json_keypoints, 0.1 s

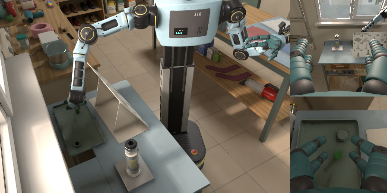R 174 -641 74, -62 -27 -74, -40 91 0, 44, tips 19 -30 131, 19 30 131, -19 30 131, -19 -30 131. L 331 271 450, 40 -92 -7, -92 -40 -2, 112, tips 19 66 131, 19 -66 131, -19 -66 131, -19 66 131. Base. Camera 1267 -291 1015, -76 4 -65, 8 100 -3
{"right": {"points": [248.6, -608.8, 162.2, 187.1, -670.8, 73.8, 161.2, -612.0, 74.0], "thumb": [18.7, -30.1, 131.3], "index": [18.6, 30.4, 131.2], "middle": [-18.6, 30.0, 131.0], "ring": [-18.6, -30.1, 131.1]}, "left": {"points": [283.4, 381.3, 458.5, 270.6, 245.4, 448.8, 391.4, 297.6, 451.1], "thumb": [18.6, 66.1, 131.0], "index": [18.6, -66.2, 131.0], "middle": [-18.6, -66.2, 131.0], "ring": [-18.6, 66.2, 131.0]}, "base": [0.0, 0.0, 0.000]}

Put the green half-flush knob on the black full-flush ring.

{"right": {"points": [248.7, -608.6, 144.5, 186.1, -667.6, 56.0, 162.8, -615.0, 56.1], "thumb": [18.7, -25.1, 131.3], "index": [18.6, 25.4, 131.2], "middle": [-18.6, 25.0, 131.0], "ring": [-18.6, -25.1, 131.1]}, "left": {"points": [283.8, 381.1, 458.3, 271.0, 245.2, 448.7, 391.9, 297.4, 451.1]}, "base": [0.0, -0.1, 0.000]}
